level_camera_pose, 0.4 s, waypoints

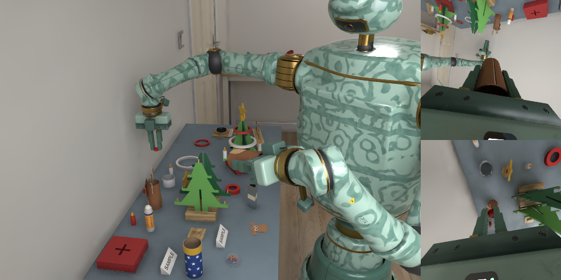R -207 527 1163, 0 100 2, 99 0 -17, 14. L 64 365 712, -54 30 79, -82 0 -57, 45. Base. Camera 1484, -2 40 92, 100 4 0
R448632541500600502599500483014 L516591428446530579418500443045 B500500500

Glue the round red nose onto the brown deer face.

R447629517500600502598500483011 L516591428446530579418500443042
